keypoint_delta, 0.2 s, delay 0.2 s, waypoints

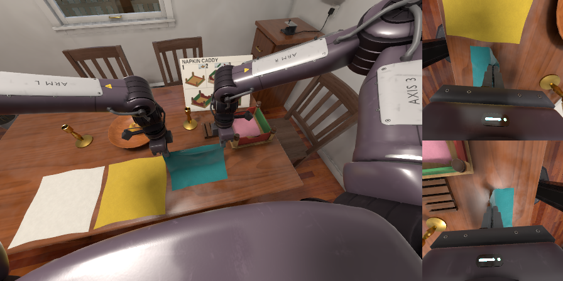R 48 505 324, 2 100 -8, 20 -9 -98, 2. L -182 505 276, 2 100 -8, -20 8 98, 2. Base. Head -12 56. Camera 665, 0 83 56, 100 0 0

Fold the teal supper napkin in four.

R495520527500499495499500504 L494520530501499491499499500 B500499500
